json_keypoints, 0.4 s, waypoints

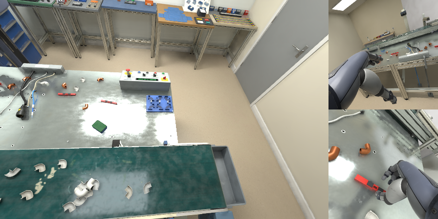R 89 -572 47, 0 0 -100, -9 -100 0, 20, tips 15 23 124, 15 71 125, 6 44 74, -10 40 66, -22 39 60. L 501 220 328, -11 -57 -82, -37 78 -50, 96, tips 15 12 123, 21 -106 124, 4 -106 125, -13 -107 122, -28 -104 102. Base. Camera 1359 -1476 1011, 14 55 -83, 99 -7 13
{"right": {"points": [88.6, -572.0, 166.9, 90.7, -552.0, 47.0, 87.2, -591.5, 46.9], "thumb": [14.6, 22.8, 124.3], "index": [15.0, 71.2, 125.2], "middle": [6.2, 43.7, 74.4], "ring": [-9.8, 40.4, 66.3], "little": [-21.6, 39.1, 59.9]}, "left": {"points": [513.9, 288.6, 425.9, 480.1, 265.7, 299.0, 522.5, 174.7, 357.2], "thumb": [15.1, 12.0, 123.1], "index": [21.1, -105.7, 124.2], "middle": [4.0, -106.2, 125.3], "ring": [-12.5, -106.9, 121.5], "little": [-28.1, -104.4, 102.2]}, "base": [0.0, 0.0, 0.000]}

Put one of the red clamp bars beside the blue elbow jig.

{"right": {"points": [90.6, -571.3, 133.1, 92.7, -551.3, 13.2, 89.2, -590.7, 13.1], "thumb": [14.7, 22.7, 124.3], "index": [15.3, 71.0, 124.9], "middle": [5.7, 43.9, 73.7], "ring": [-9.9, 40.4, 66.4], "little": [-21.5, 39.1, 60.0]}, "left": {"points": [514.2, 288.5, 425.9, 480.3, 265.7, 299.0, 522.7, 174.7, 357.1], "index": [21.1, -105.6, 124.2]}}
